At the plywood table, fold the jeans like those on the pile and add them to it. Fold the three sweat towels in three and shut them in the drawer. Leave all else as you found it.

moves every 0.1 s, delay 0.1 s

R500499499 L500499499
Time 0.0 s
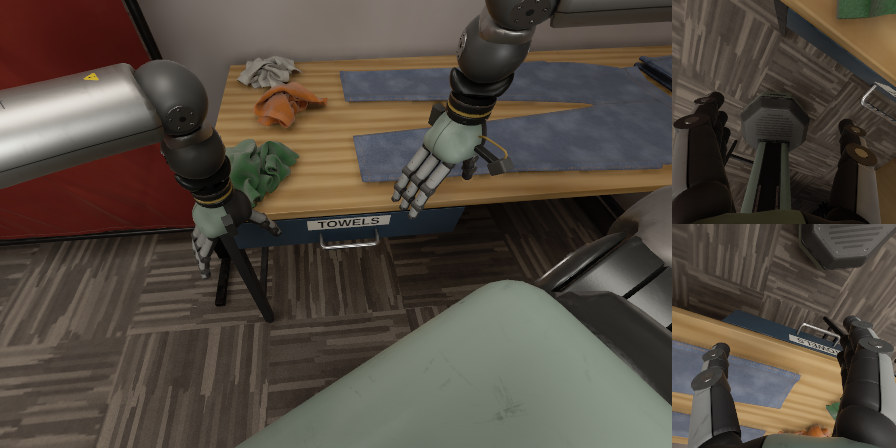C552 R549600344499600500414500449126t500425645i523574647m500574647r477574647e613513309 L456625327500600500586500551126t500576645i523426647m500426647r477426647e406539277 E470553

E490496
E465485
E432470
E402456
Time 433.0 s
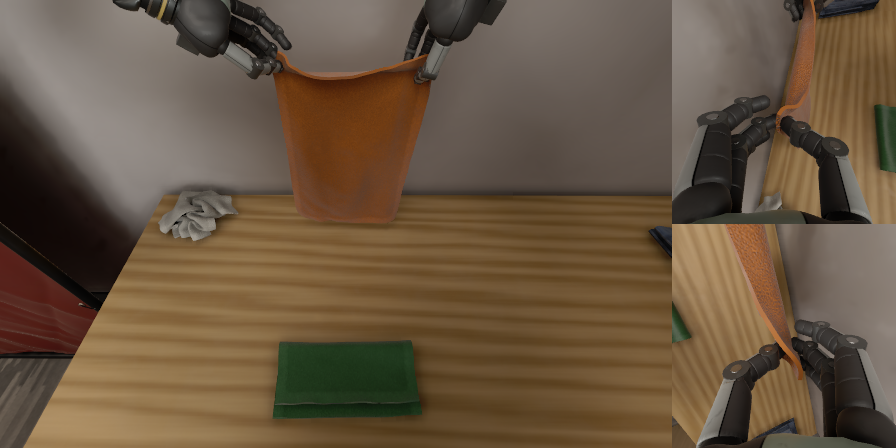C548 R538555378485593534514468594000t500496644i523521646m500513649r477515647e592498292 L478551378573561531514530406000t500504642i523476647m500489648r477476647e387531294 E500549

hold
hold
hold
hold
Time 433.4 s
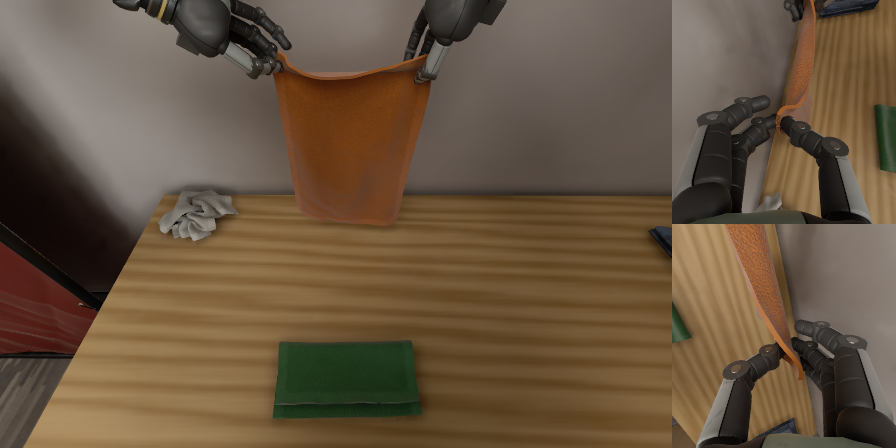C548 R538555378485593534514468594000t500496644i523521646m500513649r477515647e592498292 L478551378573561531514530406000t500504642i523476647m500489648r477476647e387531294 E500549

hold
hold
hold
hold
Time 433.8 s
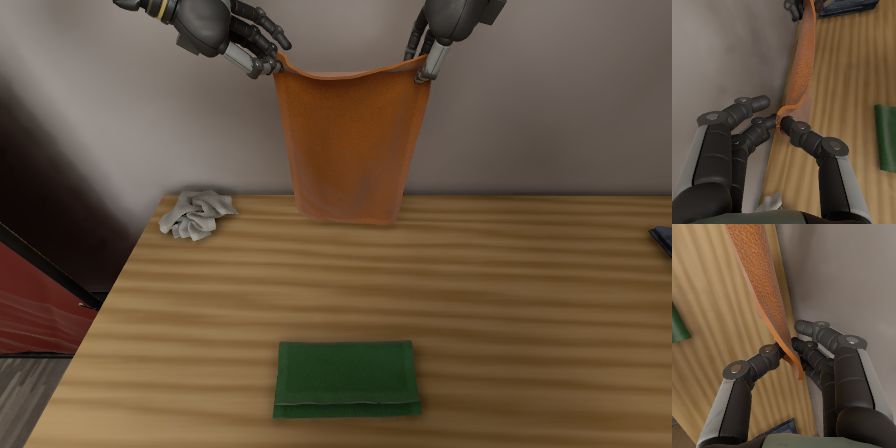C548 R538555378485593534514468594000t500496644i523521646m500513649r477515647e592498292 L478551378573561531514530406000t500504642i523476647m500489648r477476647e387530294 E500549

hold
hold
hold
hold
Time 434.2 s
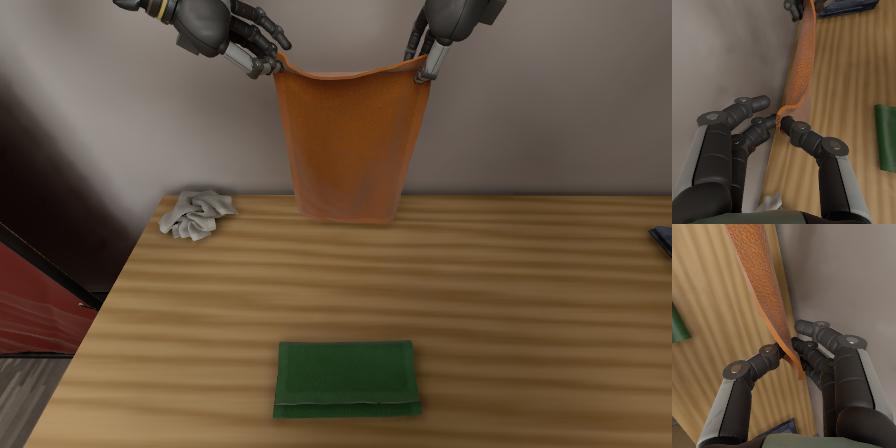C548 R538555378485593534514468594000t500496644i523521646m500513649r477515647e592498292 L478551378573561531514530406000t500504642i523476647m500489648r477476647e387530294 E500549

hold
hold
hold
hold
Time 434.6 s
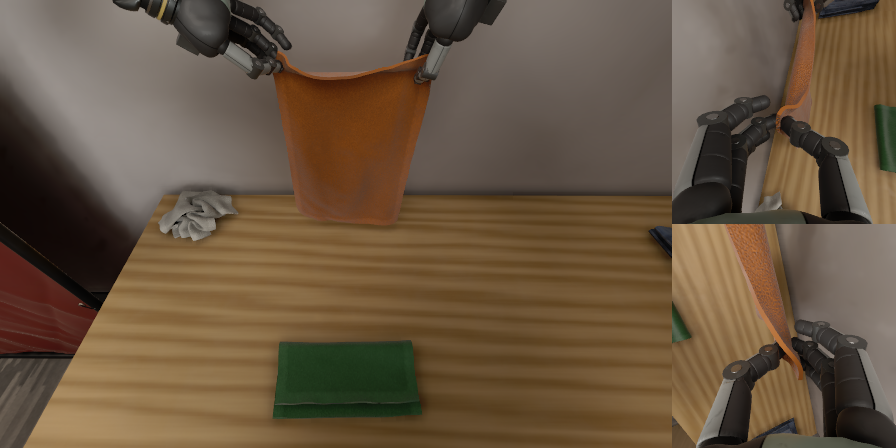C548 R538555378485593534514468594000t500496644i523521646m500513649r477515647e592498292 L478551378573561531514530406000t500504642i523476647m500489648r477476647e387530294 E500549

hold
R501504505501499500500 L500504505501500500500
R501509513503499499500 L500509512502499499500
R502515520504499499500 L500517520503498499500
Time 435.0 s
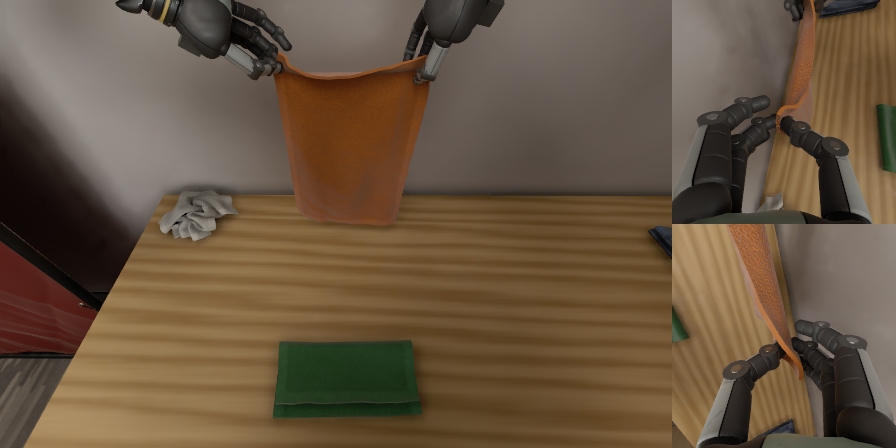C548 R538556380485592535514467593000t500496644i523521646m500513649r477515647e592498293 L478553380573561531514531406000t500504642i523476647m500489648r477476647e387531294 E500549

R502520523505498499500 L499523523504498499500
R502527516504497499500 L500529516503499500500e503511506
R502531505503497499500 L500532505502499502500
R502532492e513513504 L500532492
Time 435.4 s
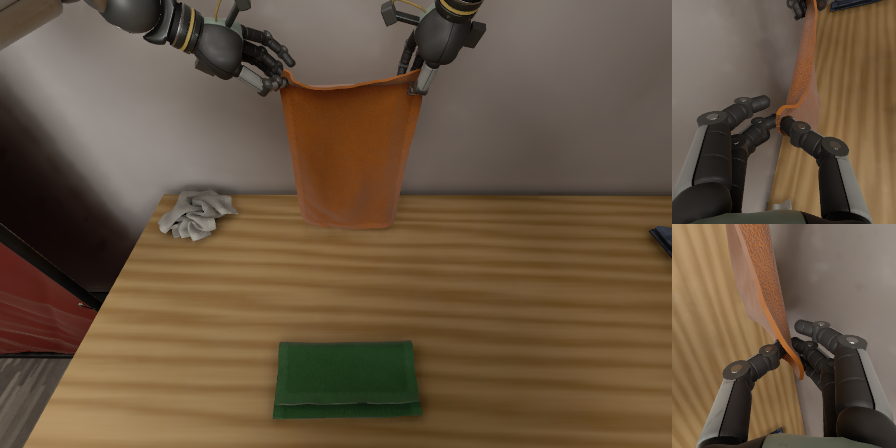C548 R538567388486591540510461592000t500497644i523521646m500513649r477515647e592503296 L478564388573559535516535408000t500504642i523476647m500489648r477476647e388535296 E500549

R501530482500498500500e515511500 L500531482500499502500
R501528476498498501500e517511499 L500528476498500502500
R501526474497498502500 L500526473497501502500
R501523473497498502500 L500524472497501502500
